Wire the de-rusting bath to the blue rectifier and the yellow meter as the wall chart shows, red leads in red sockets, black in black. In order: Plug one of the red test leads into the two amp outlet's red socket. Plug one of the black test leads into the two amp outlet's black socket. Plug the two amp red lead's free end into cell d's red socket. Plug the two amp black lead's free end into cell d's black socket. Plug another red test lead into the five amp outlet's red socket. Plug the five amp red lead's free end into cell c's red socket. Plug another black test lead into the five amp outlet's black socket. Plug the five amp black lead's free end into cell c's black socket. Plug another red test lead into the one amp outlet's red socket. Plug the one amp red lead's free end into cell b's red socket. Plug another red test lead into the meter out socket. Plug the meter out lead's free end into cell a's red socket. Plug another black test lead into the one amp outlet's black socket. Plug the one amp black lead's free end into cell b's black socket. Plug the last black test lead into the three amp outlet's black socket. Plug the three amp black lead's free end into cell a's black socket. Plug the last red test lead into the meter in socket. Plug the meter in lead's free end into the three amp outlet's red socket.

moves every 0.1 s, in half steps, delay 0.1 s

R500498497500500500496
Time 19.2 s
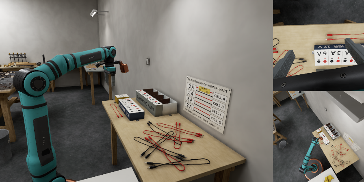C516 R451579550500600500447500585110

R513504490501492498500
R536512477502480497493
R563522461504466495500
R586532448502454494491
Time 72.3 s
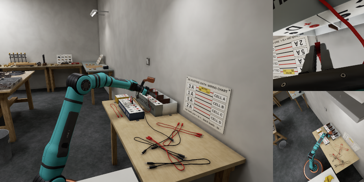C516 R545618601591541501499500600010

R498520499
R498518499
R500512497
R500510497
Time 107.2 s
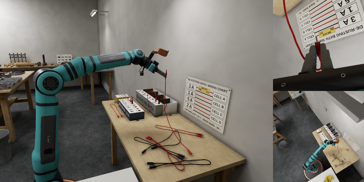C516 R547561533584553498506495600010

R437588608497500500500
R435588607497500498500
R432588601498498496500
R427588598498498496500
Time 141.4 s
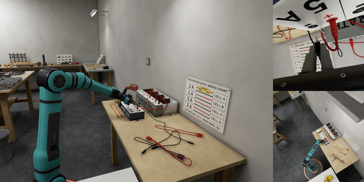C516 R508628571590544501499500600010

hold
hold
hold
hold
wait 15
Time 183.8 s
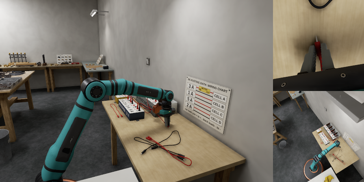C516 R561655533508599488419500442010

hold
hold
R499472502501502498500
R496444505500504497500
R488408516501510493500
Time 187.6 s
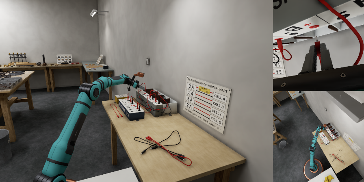C516 R524618657590544501499500600010

hold
hold
R499494494
hold
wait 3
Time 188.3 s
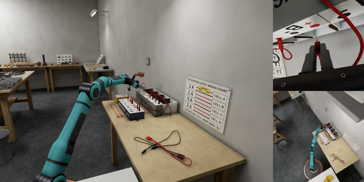C516 R524618657590544501499500600010

R501506498501500498500
R502514501
R502520501
R500518500
R500512497
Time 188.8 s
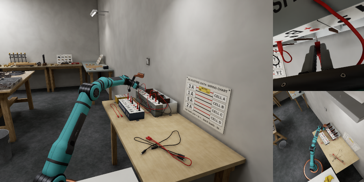C516 R524621657590543501499500600010

R498508496
R500506497
R500504497
R500502497
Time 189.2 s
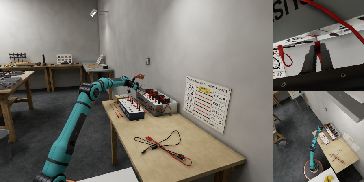C516 R524623657590543501499500600010

hold
hold
hold
R500504497
R500512497
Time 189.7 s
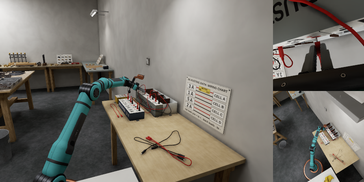C516 R524624657590543501499500600010

R500520497
R500524497
R500524497
R501520498
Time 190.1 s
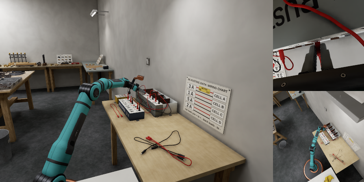C516 R524627657591542501499500600010

hold
hold
R501508498
R501500498
R502496497
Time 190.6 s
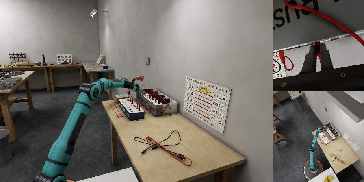C516 R524627657591541501499500600010

R502494497
hold
hold
R500496497501498498514
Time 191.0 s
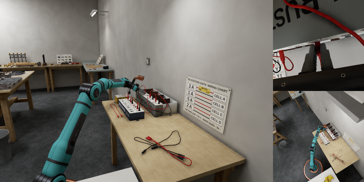C516 R524627657590543501499500600010

R497496498
R475490496
R452478496502500501500
R440446496508502503500
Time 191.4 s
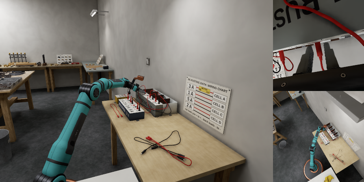C516 R522626657590543502498500600024

R442416496514504508500
R459384491522506514500
R473370476526506522500
R489394436521508529500
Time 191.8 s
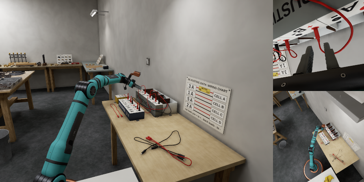C516 R513613657588547503501492600024

R501432392511510534500
R511478359503512535500
R515508350497512536500
R516526348496514535500
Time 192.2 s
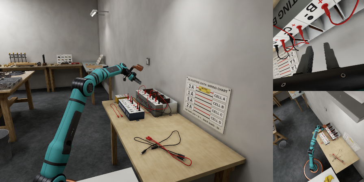C516 R512599640577563503509484598024

R516530348496514535500
R515528347497514536500
R516528345499516534500
R516526345501518534500
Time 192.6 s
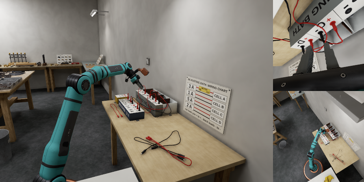C516 R515605612561579496521489597024

R515528347501518534500
R514526349504518534500
R515526350504518534500
R515526350507520533500
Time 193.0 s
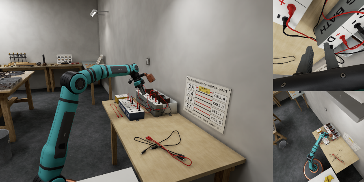C516 R518611584542591492533493594024

R515526350507520533500
R515524350510522533500
R514524351511524531500
R516522353514524531500
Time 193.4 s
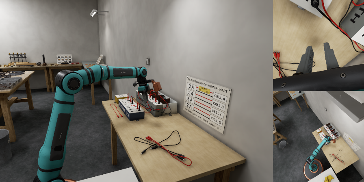C516 R521616556520598493546497589024

R514524354515524529500
R516522355518526529500
R516524355518528529500
R516522355519528528500
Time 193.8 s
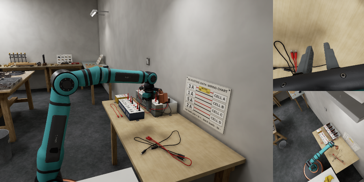C516 R525622525497600504562499578024

R518524357522528524497
R518524359523528523500
R516530368524530521500
R506550398521526519500
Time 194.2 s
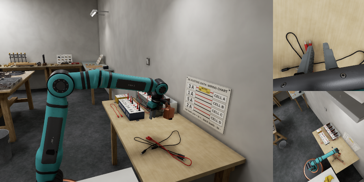C516 R528627498483596521576499565021

R497568432517520513500
R491570473509510507500
R490554497
R489530507
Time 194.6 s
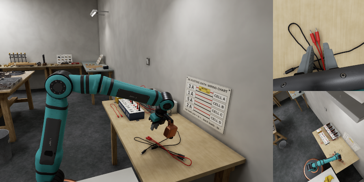C516 R528637487478592533583500556021

hold
R497500500
hold
hold
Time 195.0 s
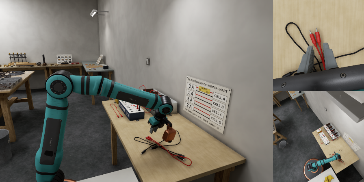C516 R528642487478592533583500556021

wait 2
R498498503
R496498505
hold
R496498502
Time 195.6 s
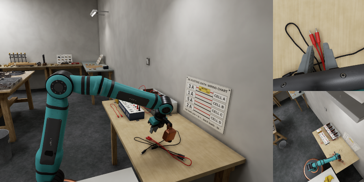C516 R527642488478592532583500556021

hold
hold
R487508517500502500495
R474518533500502500488
R463528547
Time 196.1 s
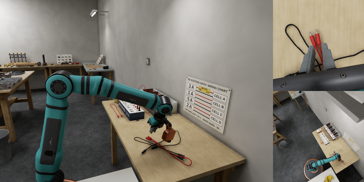C516 R526643490478592533583500555009

R461532551
R468540541502500501500
R479544527
R490542513
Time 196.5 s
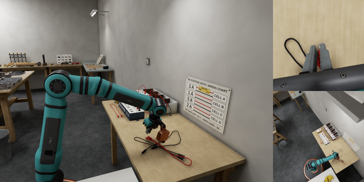C516 R520650498478592533583500555008

R495536504
R497520500
R498508499
hold
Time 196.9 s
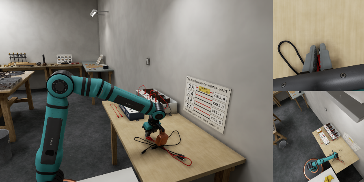C516 R520656499478592533583500555008

R497498500500502500492
hold
hold
hold
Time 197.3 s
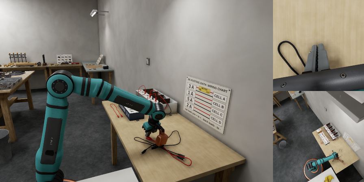C516 R519656499478592533584500554002

hold
R502480501
R506466505
R523464513
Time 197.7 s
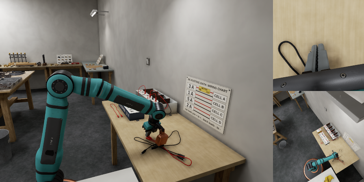C516 R520654499478592533584500554002

R538478519
R544498522
R539512518
R524522511
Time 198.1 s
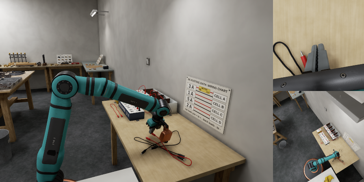C516 R527652502478592533584501554002

R511526506501500498512
R500518503
hold
R497500500
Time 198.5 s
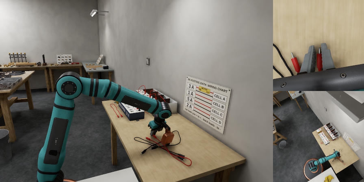C516 R529656503478592534584500555014

R498496499
R498480499
R501460496498500499503
R508446483
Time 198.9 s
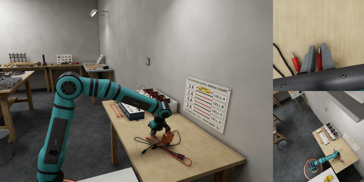C516 R529653503478592533584500555017

R518442471500500500503
R526448460
R528460454
R525470458
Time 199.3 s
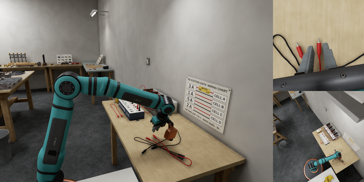C516 R534644496478592534584500554020

R517478468
R508486483
R502494494500500500503
hold
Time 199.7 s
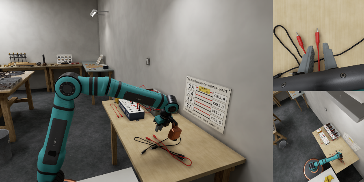C516 R536641492478592534584500554023

hold
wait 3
R492506504498510499500
R485518506498522499500
R479530511500528500500
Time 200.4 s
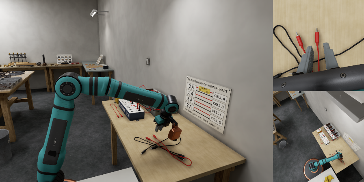C516 R536642492479592534585500553023

R479538514500526500500
R484544518500516500500
R487546520
R491540518
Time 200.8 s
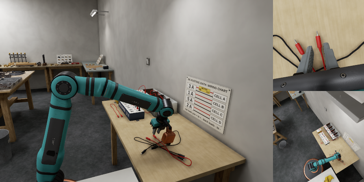C516 R533649495484592537592500539023

R492534514
R494518508
hold
hold
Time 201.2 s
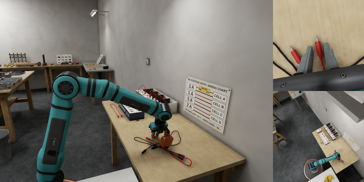C516 R532656498485592537592500539023

R497498500500500500477
hold
hold
R500498500
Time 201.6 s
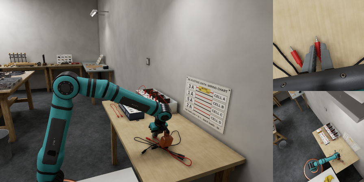C516 R532656498484592537592500539011

hold
hold
R497498500
hold
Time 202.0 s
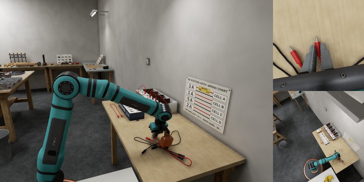C516 R532656498484592537592500539011

hold
R501472498
R506444495500500497500
R524412478500498490500
R545398462498496483500
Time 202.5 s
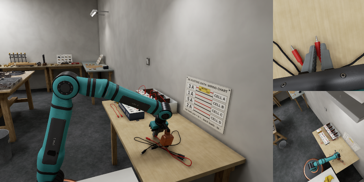C516 R533652497485592537592500539011

R571398441497494475500
R588406426496494469500
R601416416494492465500
R606422413491492465500
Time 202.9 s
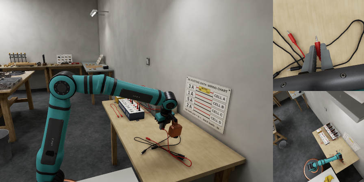C516 R547632485499594535589485542011

R608426409489490466500
R608426409487490465500
R608426409487488465500
R607424408484488465500
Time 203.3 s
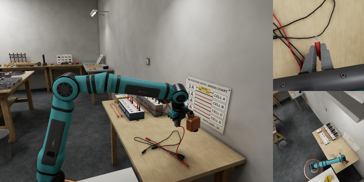C516 R565620471515594529583472549011

R606418413481488465500
R599408415480486464500
R590394423477484462500
R578380432473482459500
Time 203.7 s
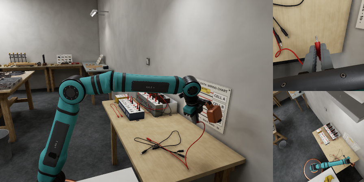C516 R587603452536591520568460561011

R561364451472478458500
R543350465469476458500
R521342483469476458500
R501338498469478461500
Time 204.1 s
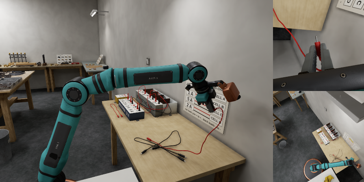C516 R598577442556582510548458577011

R485338513471478462500
R477342520471478465500
R473344525471480465500
R471344528471482465500
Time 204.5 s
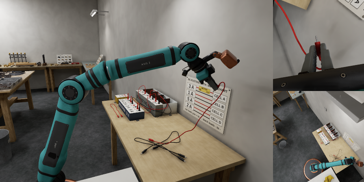C516 R596548444572569505526466590011

R468344528473482466500
R468344525470482467500
R468342525470484467500
R469344527470486467500
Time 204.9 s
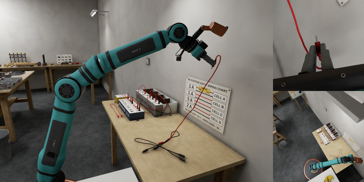C516 R591523449583555503511478597011

R470356525475488468500
R473372522478490470500
R477400517483494477500
R483428512486496482500
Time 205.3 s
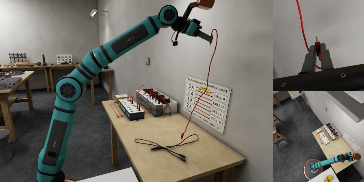C516 R586496453593538502501494600011

R491462508
hold
hold
hold
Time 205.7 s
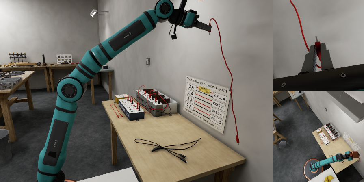C516 R585487455595531501499500600011

hold
hold
hold
hold
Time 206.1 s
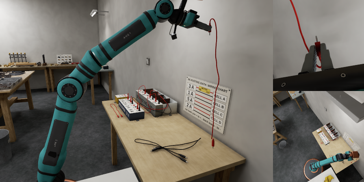C516 R585487455595531501499500600011

hold
hold
hold
hold
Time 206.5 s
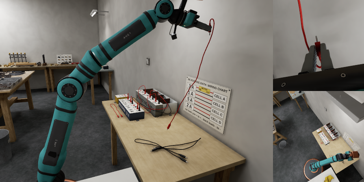C516 R585487455595531501499500600011

hold
hold
hold
hold
